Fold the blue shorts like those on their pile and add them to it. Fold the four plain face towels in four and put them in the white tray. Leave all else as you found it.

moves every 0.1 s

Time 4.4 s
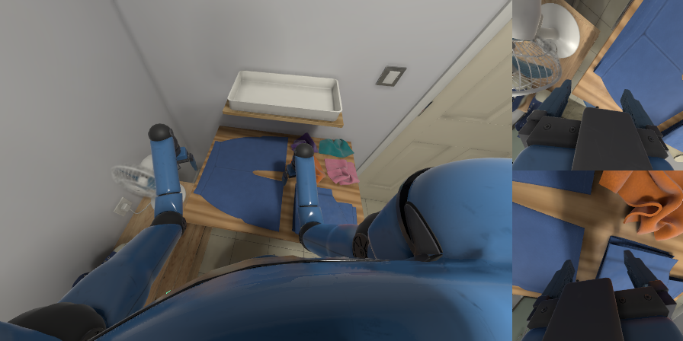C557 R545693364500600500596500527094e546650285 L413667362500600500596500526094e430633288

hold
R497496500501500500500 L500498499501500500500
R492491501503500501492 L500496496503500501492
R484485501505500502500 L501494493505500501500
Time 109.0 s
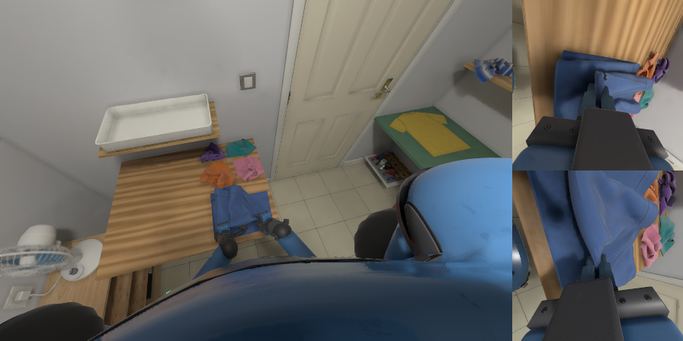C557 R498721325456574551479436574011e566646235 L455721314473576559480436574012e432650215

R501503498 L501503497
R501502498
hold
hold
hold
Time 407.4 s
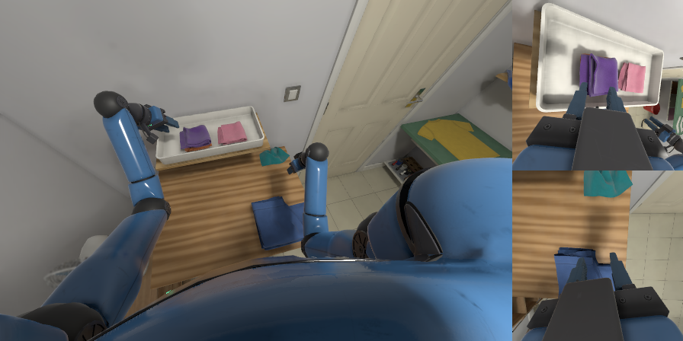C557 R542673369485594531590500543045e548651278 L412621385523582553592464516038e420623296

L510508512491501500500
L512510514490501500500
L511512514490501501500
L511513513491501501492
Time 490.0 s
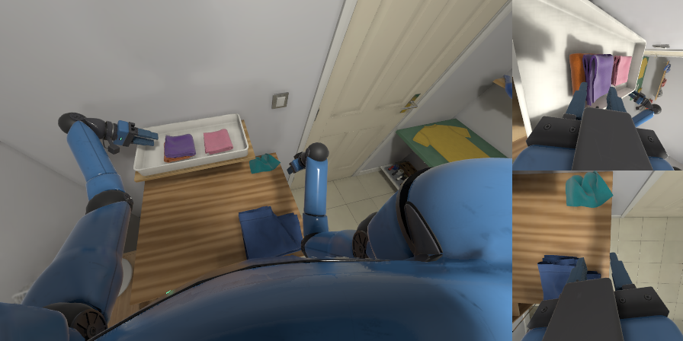C557 R542673369485594531590500543045e547651278 L390634379565567536570429508039e398611295

hold
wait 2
L501501500499500500500
L502504500498500500500
L503506501497500499500
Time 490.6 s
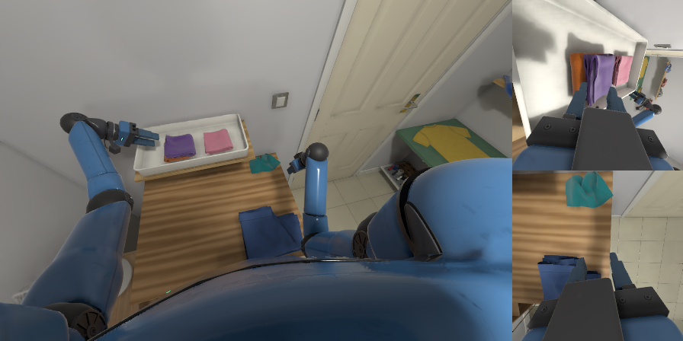C557 R542673369485594531590500543045e548651278 L390635379565568535570429509039e398611295

L504508501496500499503
L504509501495500499500
L505510501494500498500
L506510501494500498500
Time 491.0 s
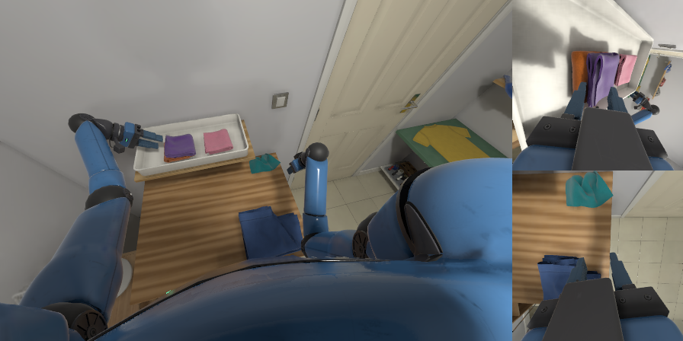C557 R542673369485594531590500543045e548651278 L392639379567569529568428515042e398609297

L507510501495500499500
L507509502496500500500
L507509502497501500500
L508508502
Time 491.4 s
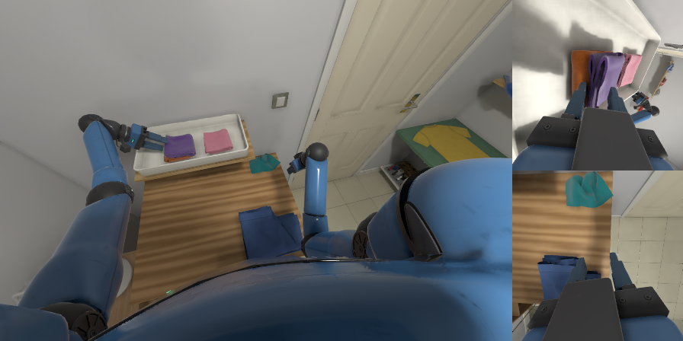C557 R542673369485594531590500543045e547651278 L395644380567570525567428518042e399607299

L509508502499501499500
L509506502
L508504502500500500500
L507503501
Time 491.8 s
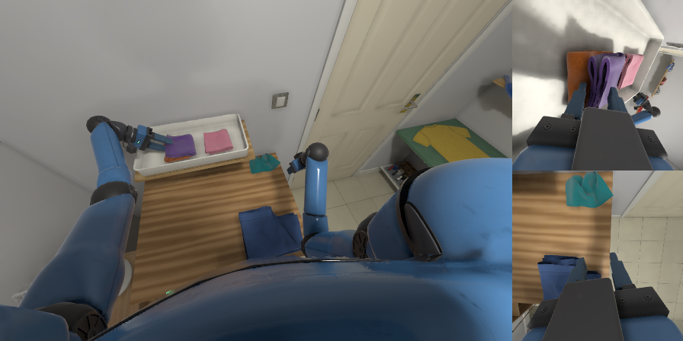C557 R542673368485594531590500543045e548651278 L399646381568569524567428518042e401608300

L505502500
L503500500
hold
L500500500
hold
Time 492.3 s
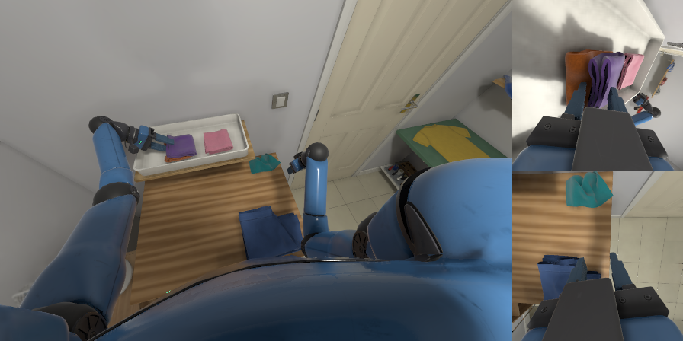C557 R542673369485594531590500543045e548651278 L400647382568569524567428518042e402609300

hold
L500499500500500500495
L500498500
L500498500500500500492
L500498500
